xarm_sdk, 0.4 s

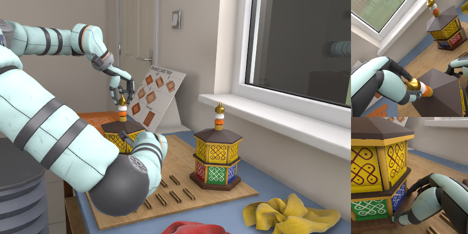R 447 61 32, -32 59 -74, 87 49 1, 33, tips 17 8 105, 14 71 105, 5 36 61. L 417 120 227, 0 0 -100, -99 -15 0, 12, tips 13 -22 104, 13 -56 105, 6 -36 60. Base. Camera 172 -770 415, 41 88 -25, 91 -42 3
right.set_servo_cartesian([446.9, 60.6, 32.3, 178.8, -42.2, 120.2])
right.set_gripper_position(351)
right.move_thumb(16.8, 7.7, 104.8)
right.move_index(14.4, 70.7, 105.4)
right.move_middle(4.9, 36.4, 61.4)
left.set_servo_cartesian([417.0, 119.7, 227.5, -180.0, 0.1, -81.1])
left.set_gripper_position(130)
left.move_thumb(13.1, -21.6, 104.2)
left.move_index(13.1, -56.5, 105.2)
left.move_middle(5.5, -36.5, 60.4)
base.move(0.0, 0.0, 0.0)

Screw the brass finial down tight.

right.set_servo_cartesian([446.6, 60.4, 27.0, 179.4, -41.8, 119.8])
right.set_gripper_position(366)
right.move_thumb(12.8, 7.6, 104.8)
right.move_index(12.5, 71.2, 105.4)
right.move_middle(4.9, 36.4, 61.5)
left.set_servo_cartesian([416.3, 119.8, 226.9, -180.5, -0.2, -113.9])
left.set_gripper_position(0)
left.move_thumb(13.9, -32.3, 101.7)
left.move_index(14.1, -45.5, 102.2)
left.move_middle(5.5, -36.5, 57.4)
base.move(0.1, 0.0, 0.0)
